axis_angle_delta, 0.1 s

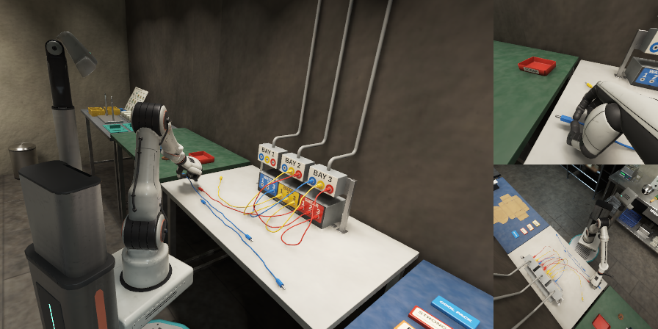R 612 334 43, 18 42 -89, 92 -39 0, 0, tips 25 54 155, 27 76 157, 9 63 95, -14 59 84, -30 57 77. Base. Camera -457 -654 686, 81 47 -35, 52 -85 9

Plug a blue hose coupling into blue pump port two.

position: 1.6 -0.7 0.8; rotation: -0.11 -0.08 -0.99 2.0; thumb: 0.0 0.3 -0.1; index: 0.1 -0.4 -0.2; middle: 0.0 -0.1 0.1; ring: 0.0 0.0 0.2; little: 0.0 0.0 0.1
base: 0.0 0.0 0.0
